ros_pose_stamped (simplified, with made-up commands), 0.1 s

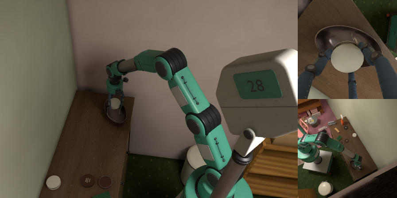R 841 -76 931, 0 0 -100, -79 -62 -1, 75. Camera -114 807 2440, 41 -53 -74, -73 -68 8
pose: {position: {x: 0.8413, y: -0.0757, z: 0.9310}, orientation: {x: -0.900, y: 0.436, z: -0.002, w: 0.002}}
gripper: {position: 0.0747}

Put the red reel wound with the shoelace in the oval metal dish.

pose: {position: {x: 0.8423, y: -0.0792, z: 0.9026}, orientation: {x: -0.900, y: 0.437, z: 0.000, w: 0.002}}
gripper: {position: 0.0727}
